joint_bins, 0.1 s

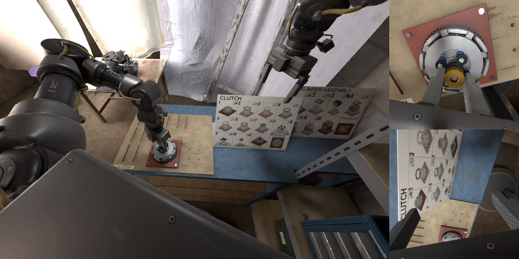R joints 134 -5 -139 74 -49 56 -145, 590 -66 403, 0 0 -100, -71 -70 0, 110. L joints 98 51 -120 133 -69 -12 -20, 367 323 118, 0 0 -100, -16 -99 0, 29. Torso joints 786. Base. Head 24 52. Camera 118 31 675, 56 25 -79, 41 -91 0

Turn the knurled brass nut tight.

128 128 128 128 128 128 128 255 127 129 130 128 127 128 85 1 128 128 128 128 128 128
